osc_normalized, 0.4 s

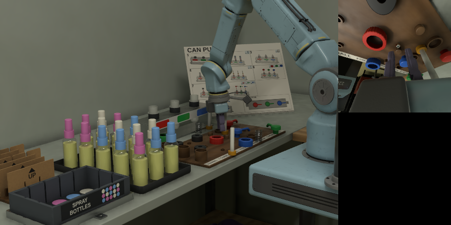R 522 -115 830, -6 -8 -100, 80 -60 0, 22. Base. Camera -595 1309 1298, 67 -71 -22, -73 -69 -2

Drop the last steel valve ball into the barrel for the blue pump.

[0.006, 0.013, -0.160, -0.006, 0.004, -0.007, 0.40, 0.000, 0.000, 0.000]
